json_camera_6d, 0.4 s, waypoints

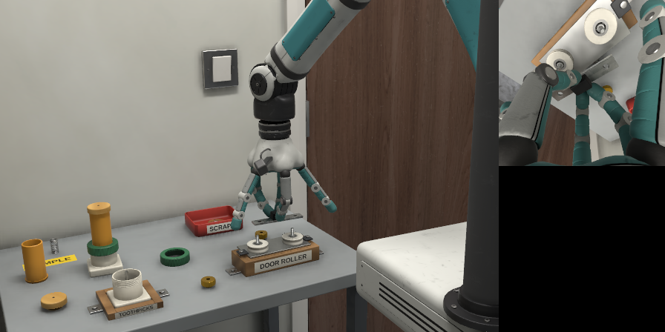R 53 88 1200, 4 96 28, -33 -25 91, 14, tips 0 -15 146, 92 -30 144, 8 12 146, -8 12 145, -100 -33 140. Base. Camera 499, -3 -96 -27
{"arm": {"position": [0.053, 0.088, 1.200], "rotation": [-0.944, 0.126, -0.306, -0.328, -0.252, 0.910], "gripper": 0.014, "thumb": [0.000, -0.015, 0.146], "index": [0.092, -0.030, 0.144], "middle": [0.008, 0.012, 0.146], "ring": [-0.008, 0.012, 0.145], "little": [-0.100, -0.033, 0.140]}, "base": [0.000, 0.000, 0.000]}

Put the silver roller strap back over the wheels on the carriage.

{"arm": {"position": [0.048, 0.099, 1.167], "rotation": [-0.903, 0.148, -0.404, -0.428, -0.227, 0.875], "gripper": 0.000, "thumb": [0.000, -0.007, 0.141], "index": [0.091, -0.030, 0.145], "middle": [0.005, 0.005, 0.142], "ring": [-0.006, 0.006, 0.142], "little": [-0.101, -0.033, 0.140]}, "base": [0.000, 0.000, 0.000]}
